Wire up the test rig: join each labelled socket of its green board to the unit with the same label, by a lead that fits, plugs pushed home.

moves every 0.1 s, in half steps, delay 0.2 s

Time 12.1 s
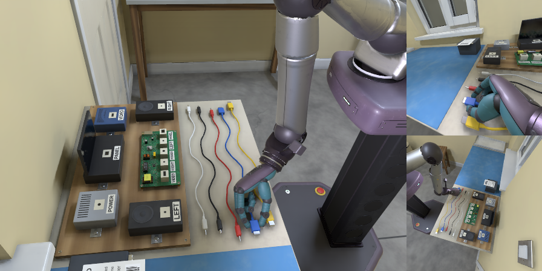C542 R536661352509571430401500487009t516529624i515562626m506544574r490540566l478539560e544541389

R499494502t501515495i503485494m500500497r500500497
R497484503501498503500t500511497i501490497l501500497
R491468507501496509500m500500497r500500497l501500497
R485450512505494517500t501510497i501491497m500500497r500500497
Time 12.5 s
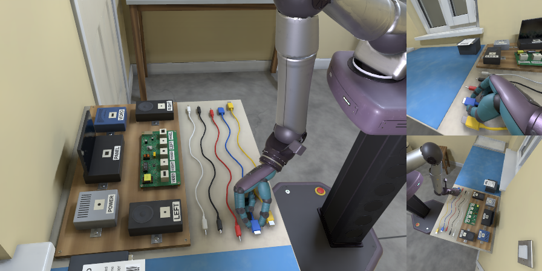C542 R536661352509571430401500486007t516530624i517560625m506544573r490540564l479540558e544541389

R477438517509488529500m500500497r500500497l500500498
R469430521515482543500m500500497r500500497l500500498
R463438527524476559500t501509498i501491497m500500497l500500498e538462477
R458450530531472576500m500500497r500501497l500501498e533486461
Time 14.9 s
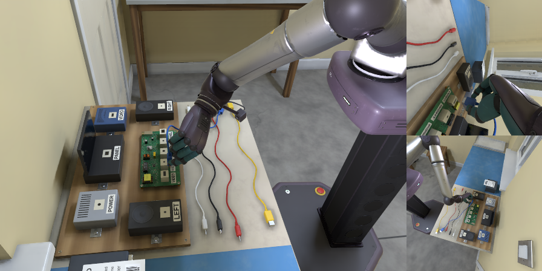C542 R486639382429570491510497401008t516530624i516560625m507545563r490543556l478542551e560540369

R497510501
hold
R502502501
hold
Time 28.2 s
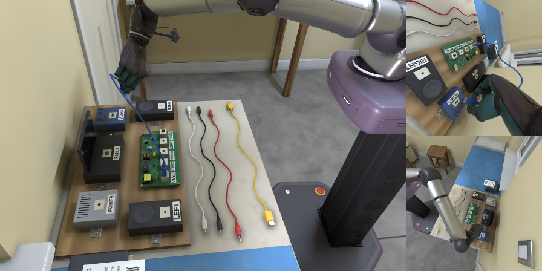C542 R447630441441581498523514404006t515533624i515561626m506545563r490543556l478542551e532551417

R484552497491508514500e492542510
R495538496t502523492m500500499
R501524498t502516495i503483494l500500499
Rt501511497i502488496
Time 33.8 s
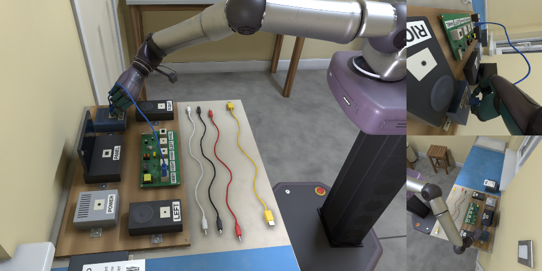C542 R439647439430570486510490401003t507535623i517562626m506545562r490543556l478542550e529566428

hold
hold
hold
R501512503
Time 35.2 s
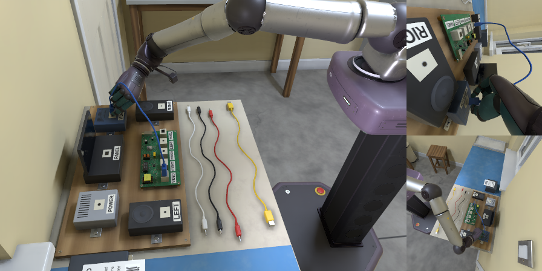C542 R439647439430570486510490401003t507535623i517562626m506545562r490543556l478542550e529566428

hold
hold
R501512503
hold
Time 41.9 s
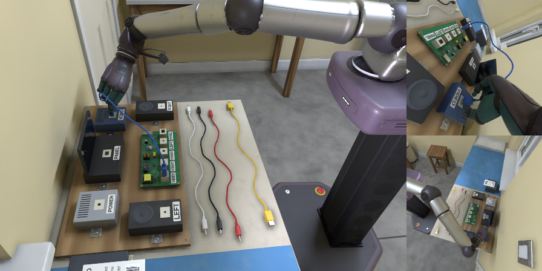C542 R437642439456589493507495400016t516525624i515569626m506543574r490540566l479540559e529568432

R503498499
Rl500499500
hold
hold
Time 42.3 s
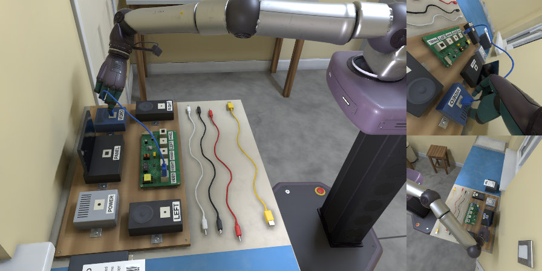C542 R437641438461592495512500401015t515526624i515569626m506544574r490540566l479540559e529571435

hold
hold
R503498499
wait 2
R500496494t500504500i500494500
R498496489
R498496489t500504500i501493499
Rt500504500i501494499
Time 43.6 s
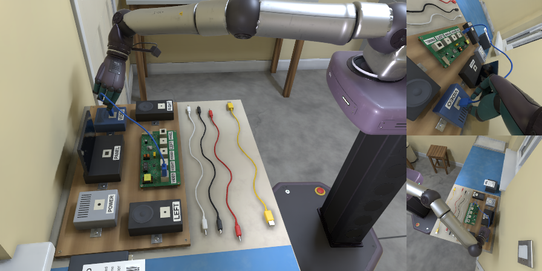C542 R436641437461592495512500401004t515532624i516559625m506544574r490540566l479539559e529571434

R509514511t502520493i503481492m500500497r500500497l501500497
R509514511t503525490i504476489m500500497r500500497l501500497
R509518511t504520491i504479490m500500497r500500497l501500497
R507522511t504520492i504479491m500500497r500500497
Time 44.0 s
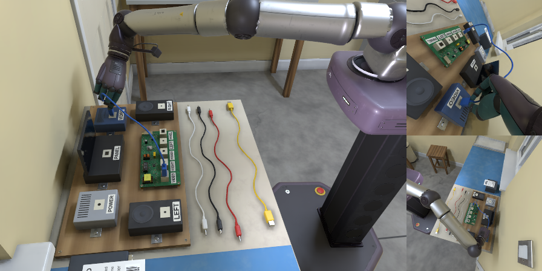C542 R437642438461592495512499401000t514538623i516555624m506544572r490540564l479539558e529572435

R504524512t504517493i503480491m500500497r500500497l500500498
R504526512t504514495i503482493m500500497r500500497l500500498
Rt504510497i503485495m500500497r500500497l500501498
Rt502506498i501488496m500500497r500501497l500501498
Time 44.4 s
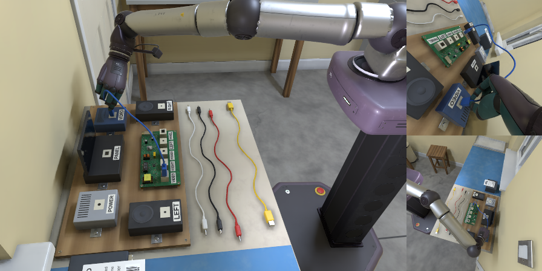C542 R437642438460592494512499401000t513540622i517557625m506544569r490540561l479539555e529572435

Rt502504499i501491497m500500497l500501498
Rt502502500i501493498m500500497
Rt502501500i501495499m500500499r499502500l500501500
Rt502500500i501496499m500500501l500500501
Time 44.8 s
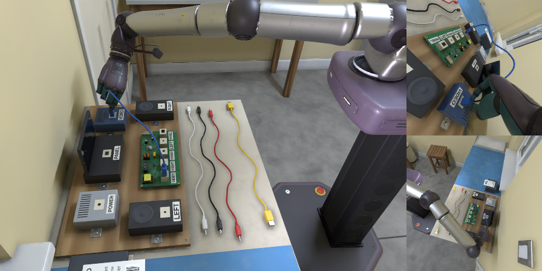C542 R437643438460592494512499401000t514539623i516557625m507544565r490540558l479540552e529573436

R502514505t501499500i500498499m500500502r500501501
R502502505t501494501i500504500m500499505r500499504l500500503
R502496505t501489501i499510500l500499503
Rt501488501i499512500m500498505r500498504
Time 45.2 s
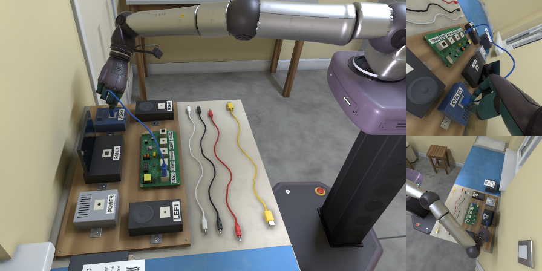C542 R437643439461592494512499401000t514537623i516557625m507544566r490542558l478541553e529573436

R504496501t500491501i499512501m500499505r500498504l500500502
Rt500496500i499509501m500500505r500499505l500500502
Ri500502500m499501504r500500504
Ri500499500m499502503r500501504l500500502
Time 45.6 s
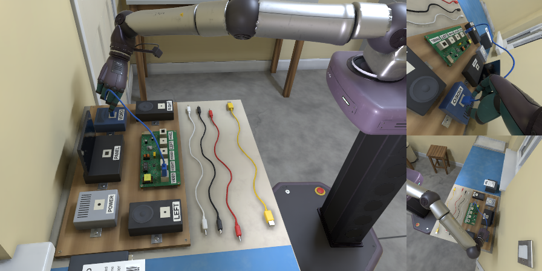C542 R437643439461592495512499401015t515525624i515569625m507542572r490539564l478540556e529572436

Rr500501502
Ri500498500m500501500r500501500l501500501
Rm500500499l501499501
Rr500500499l501499501
R504496501t500498500i500501500r500500499
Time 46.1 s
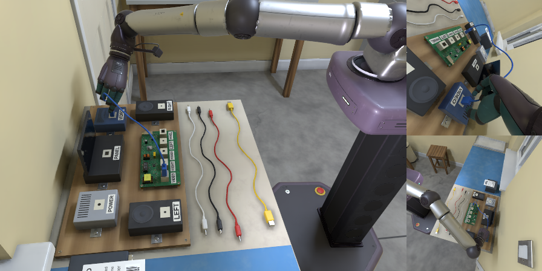C542 R437642439461592495512500401017t515525624i515569625m506544575r490540567l479540559e529572435

R508490501
R516480501502498501500
R528462504505494498500
R537442504508488494500
R547418506515480488500
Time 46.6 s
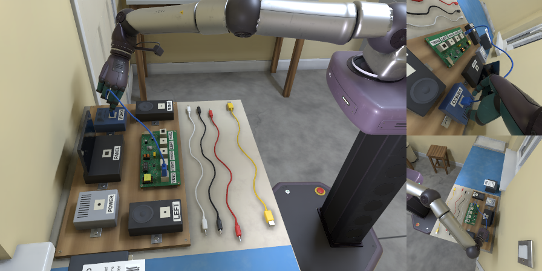C542 R439641440461592495512500401019t515523624i515570625m506544575r490540566l479539559e529570434

R551400505520474484500
R555390506526466479500
R561388508529462476500
R573402510532458475500
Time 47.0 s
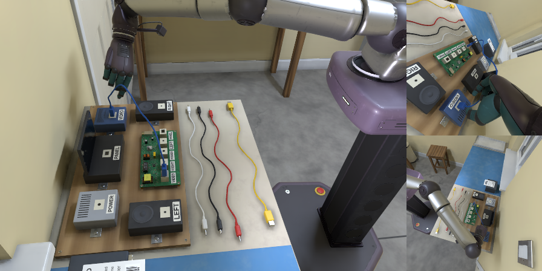C542 R446628440467594499524507403019t515523624i515570625m506544575r490540566l479539559e529560428

R588420514534454474500
R610448517537452473500
R627470519538452471500e525458398
R639496521538452469500e531476380
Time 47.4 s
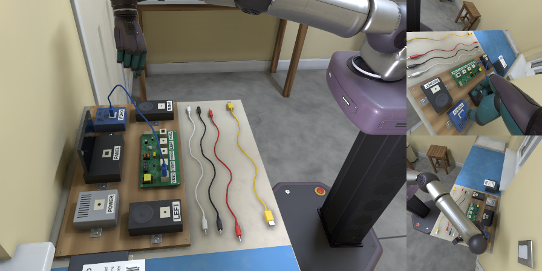C542 R459612443479597510548520415019t515523624i515570625m506544575r490540566l479539559e531552422

R643516520538452469500e536496371
R640540519538450469500
R633558519538450469500
R628578517538450469500
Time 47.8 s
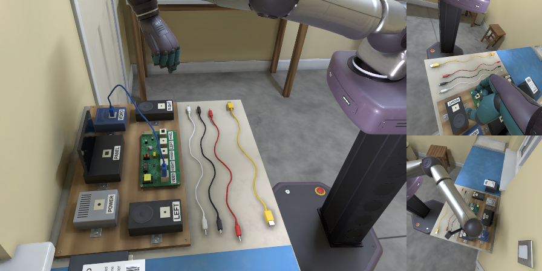C542 R481612447489596527573526436019t515523624i515570625m506544575r490540566l479539559e536546403

R623592517540450469500
R621600517540450469500
R619604516540450469500
R619604516538450469500
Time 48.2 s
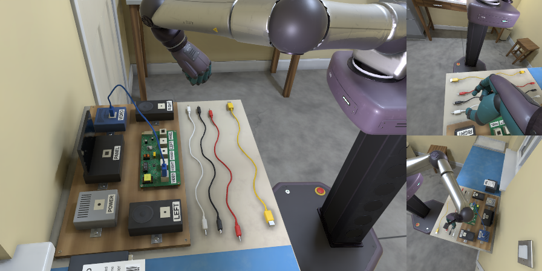C542 R502625450494589544591523465019t515523624i515570625m506544575r490540566l479539559e544554382

R617602517538450471500
R607592516534456474500
R590578514529462478500
R568558511522472484500
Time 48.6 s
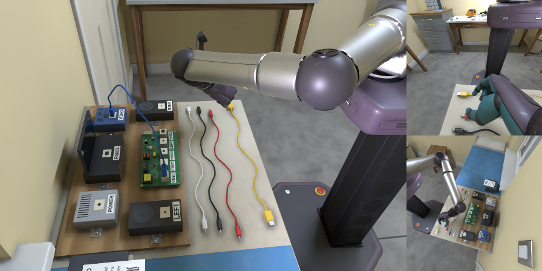C542 R521642452493579561599511497019t515523624i515570625m506544575r490540566l479539559e556570365

R545540509515480488500
R525522507
R513512505
hold
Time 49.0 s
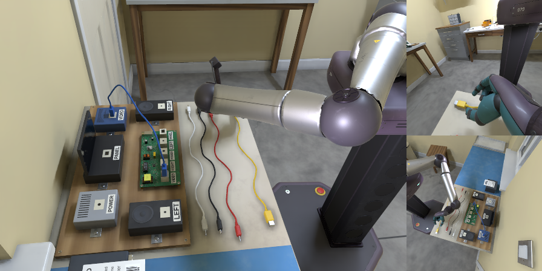C542 R532651454490571569599501514019t515523624i515570625m506544575r490540566l479539559e567583356

hold
R502500501500500500500
hold
hold
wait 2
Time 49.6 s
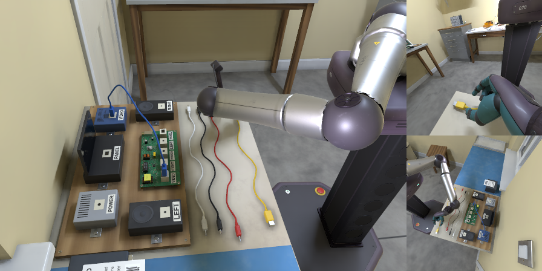C542 R533652455490571570599500515019t515523624i515570625m506544575r490540566l479539559e569585355

hold
R501500504
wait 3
Rt500501500i499499500
R501502509t500503500i500497500
R499506516t501512498i501488498m500500497r500500498l500500499
R495514532t500504499i500496499m500500499r500500499l501500500
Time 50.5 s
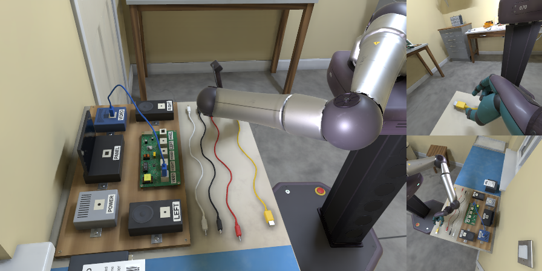C542 R533652455490571570599500515019t515523624i515570625m506544575r490540566l479539559e568585355

R493522544t501513497i501487496m500500498r500500498l500500498
R492528546t499496501i499505501m500500502r500500501l500500501
R494532540
R497530528
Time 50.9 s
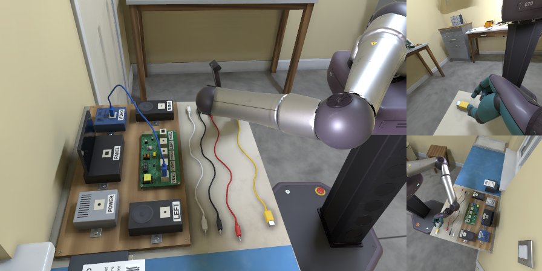C542 R532654459490571570599500514007t515531623i516562624m506543573r490540565l479539559e565586358

R499526516
R499520508
R501514504
hold
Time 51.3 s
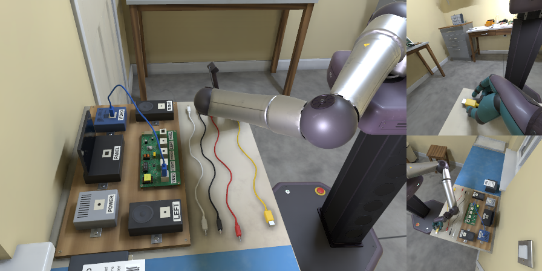C542 R531659464490571570599500514013t514527624i515567625m506544575r490540566l479539560e562590361

hold
hold
R500500500t500504500i500496500
R499500497
Ri500495500
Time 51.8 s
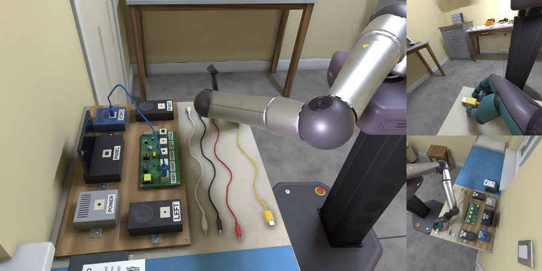C542 R531661465489571570599500515014t515527624i515567625m506544575r490540566l479539560e562591362

Rt499503500i500495500
Rt499503500i500495500
Ri500495500
Rt500503499i501495498
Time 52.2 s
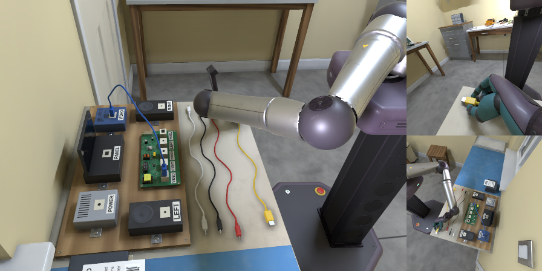C542 R531661464490571570599500514007t516531624i516562626m506543575r490540566l479539560e562591362

Rt501513496i503485495m500500497r500500498l500500498
R500496500499502502500t502522492i504478491r500500497l501500497
R498486499t501514495i502487495m500500497
R493468495495504507500t500510497i500491497m500500497r500500497l501501497
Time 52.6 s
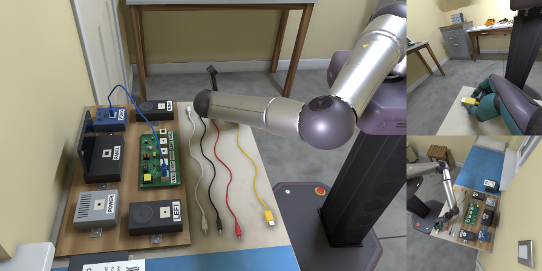C542 R530661464490571570599500515005t516532624i517559625m506544573r490540565l479539559e562591362

R487448489492506512500i500492497m500500497r500500497
R477436481483512524500t501509498m500500497l500500498
R469432474474518538500m500500497r500500497l500500498
R462438468463526553500e482380509
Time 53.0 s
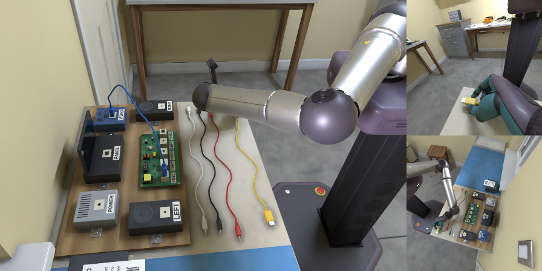C542 R529655463488572568599505512004t515532624i516559625m506544570r490540561l479540555e561587361

R457450464450530565500m500500497r500501497l500501498e479362523
R452464460441534573500
R451474458433534576500t502510497i502490497m500500497r500501498l500501498
R450478455430532573500t502512496i502488496m500500497
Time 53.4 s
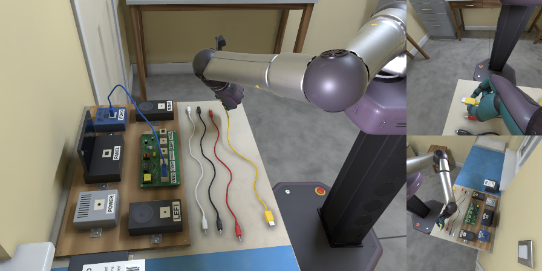C542 R522646456473580553593535493005t515532624i516559625m506544566r490540559l479540553e558569362

R450480455430530567500t502515495i502486495m500501498r499501499
R448480454431528559500t502516495i503484494m500501498l500501499
R446480454429526552500t502518494i503482493r499501499e468420599
R446480456430526543500t502520492i503479491r500501499e466440598
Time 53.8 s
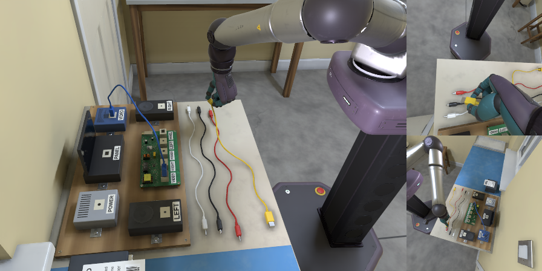C542 R512643448448580529568560458004t516533624i516559625m506545563r490541557l478541551e555544373

R444480453431526535500r500502499e465462596
R444480453432526525500t502521492
R443482451435528518500i504478491
R443482451437530510500
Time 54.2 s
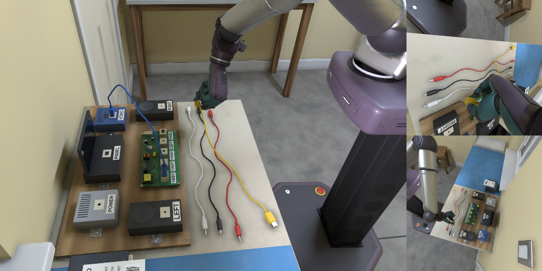C542 R502640439432573508545550426004t516533623i515559625m506545562r490543556l478542551e550532389

R441482450439532504500
R441486450444532497500
R440494454453532496500
R443506463463528496500
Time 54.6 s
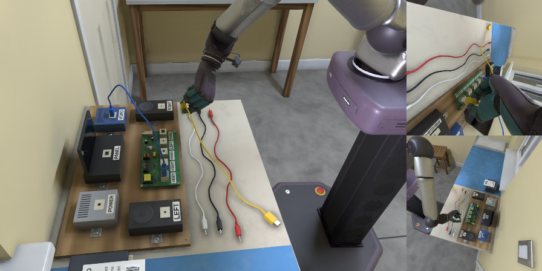C542 R492636430428569496527522406004t516533623i516559625m506545562r490543556l478542551e545529401

R448518473475520498500t502519494i503481493
R457526483485512499500t502521493i504478491
R469530491492506499500t501518494i503481492
R482528496t501516495i503482494
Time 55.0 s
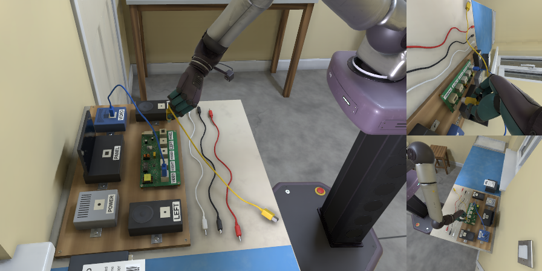C542 R482638424429570492513502401004t516533624i516559625m506545562r490543556l478542551e542531406

R492520499t501509498i502489497
R498512499
R502506501t501510497i502488496
Rt501511497
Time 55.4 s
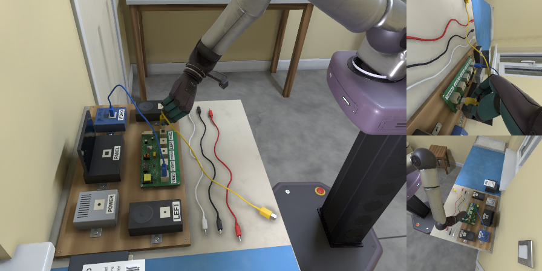C542 R478642423429570492511500401005t515532624i516559626m506545562r490543556l478542551e539536407

hold
hold
R502502501494504498500
R501504498491506497500
R501506498491506497500
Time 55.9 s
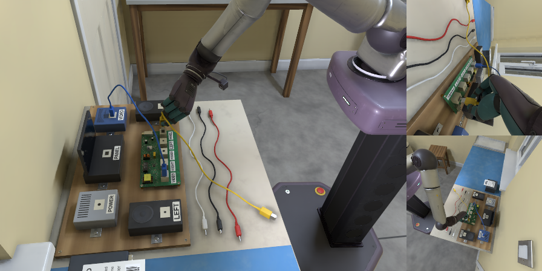C542 R478643423429570492511500401005t515532624i516559626m506545562r490543556l478542551e539537407

R500506500
R502506501
R502504501
R502506501
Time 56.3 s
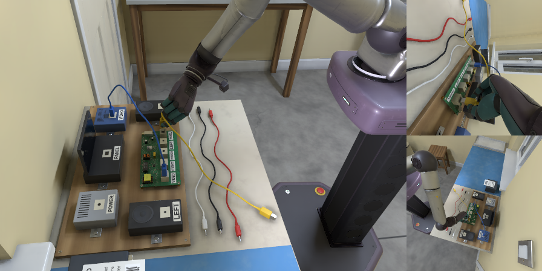C542 R478644422430571491508495400005t515532624i516559626m506545562r490543556l478542551e538537409

R502506501
R502510501
R502510501
Re495512496
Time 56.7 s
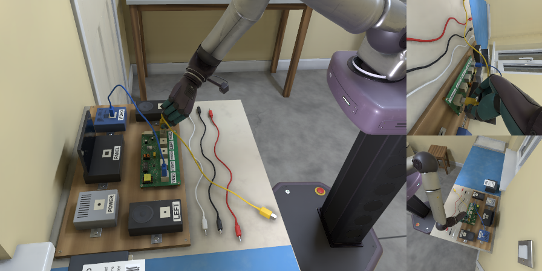C542 R478645422430571491508495400005t515532624i516559626m506545562r490543556l478542551e538538409

Rt502513496i502486495
R501504503t503516495i503483494
Rt503518494i503481493
Rt504520493i504479492
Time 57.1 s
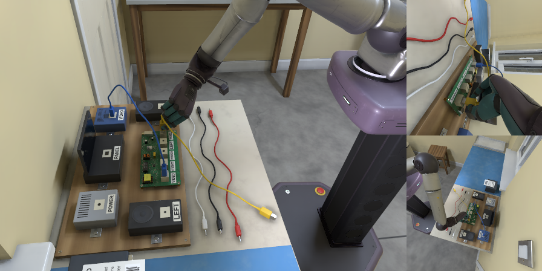C542 R478646422430570491508495400005t514533624i516559626m506545562r490543556l478542551e537540409

Rt504522492i504477490
R501504503499500497500t504527489i505472487
R501508504t504527489i503471486
R502512505496500499500
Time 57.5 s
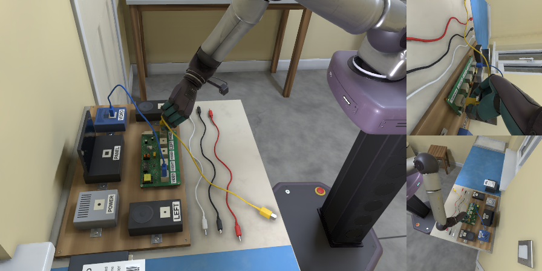C542 R478646422430570490508495400003t514534624i519560626m506545562r490543556l478542551e537540408

R502512507496500499500
R502510505494500500500
R502512507494500498500
R501512504
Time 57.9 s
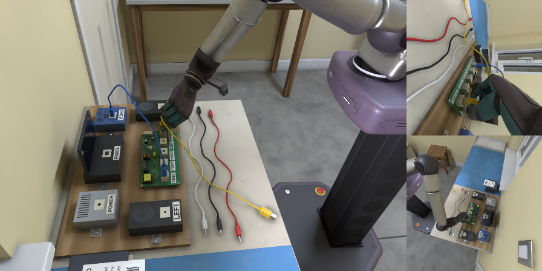C542 R478647422430571489508493401003t512534624i516559626m506545562r490543556l478542551e537541409

R501512504498500499500
hold
hold
hold
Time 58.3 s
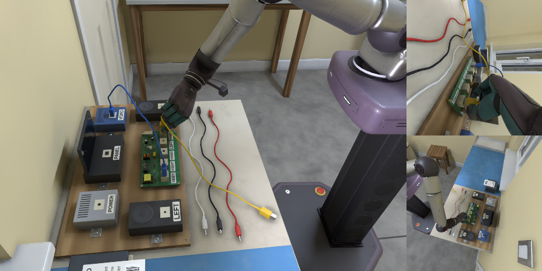C542 R478648422430570487508490401003t511535623i516560626m506545562r490543556l478542551e536542411

R501514504497502497500
R502518507494502498500
R502522507492500497500
R502524507494500498500
R500522506497500497500
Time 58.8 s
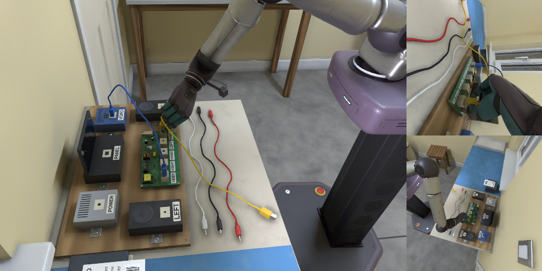C542 R479648422430570486508488401003t511535623i515560626m506545562r490543556l478542551e535543412

hold
hold
hold
R500506500509500499500
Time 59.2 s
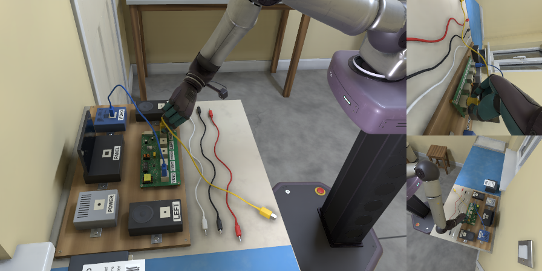C542 R479649423430570483508485402002t510536623i515560626m506545562r490543556l478542551e534544414

R501500498515500501500
R499494496516500501500
R499490496515500501500
R501490498
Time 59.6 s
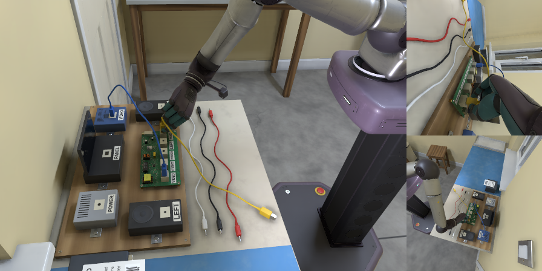C542 R479649423430570486508489401003t511535623i515560626m506545562r490543556l478542551e535543413

R501492498506500500500
hold
hold
hold
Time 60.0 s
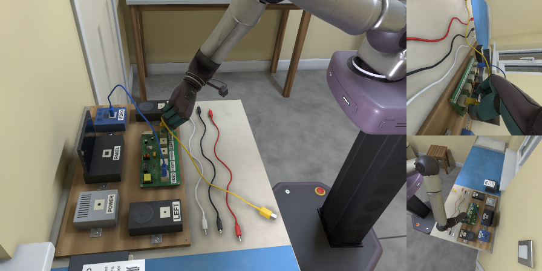C542 R478648422430571490508494401004t513534624i516559626m506545562r490543556l478542551e536541409

R502498501t504525490i505474488m500500501r500500501l500500501
R502500501t503513496i503487495m500498503r500499502l501498502
Rt502498500i500503499m500497507r500499505l501499505
Rt501493500i499508499m500499510r500498505l501498504
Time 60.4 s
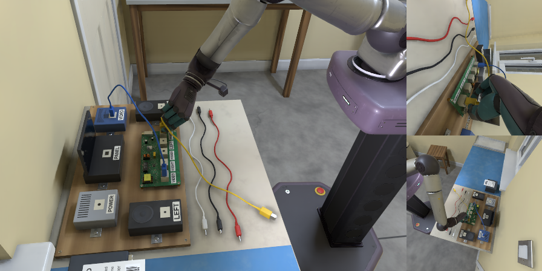C542 R478648422430571491508495400004t514533624i516559626m506545563r490543556l478542551e537541409

Rt501493500i498509500l500499503
Rt501493500r500500502
Rt500498500i499502500m500500502r500500502l500500502
Rm500500501r500500502
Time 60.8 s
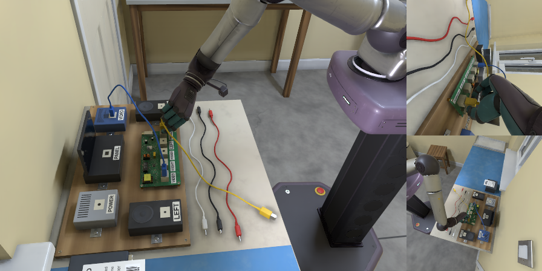C542 R478648422430571490508495400013t515527624i515567625m506543573r490541562l478540556e537541409

R506498502i500499500m500500501r500500502
R514494503r500500502l500500502
R530484500498502495500
R549474494496506486500
R568466481492510474500r500499501
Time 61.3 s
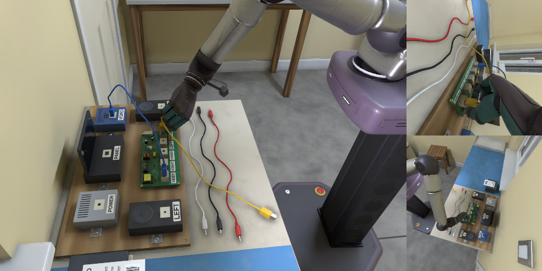C542 R479648422430571491508495400015t515526624i515568625m506543574r490541564l478540558e537541409

R584460466488514460500l501499501e541438468
R590464447484518448500r500499501
R593472428482522437500
R588486416482524430500
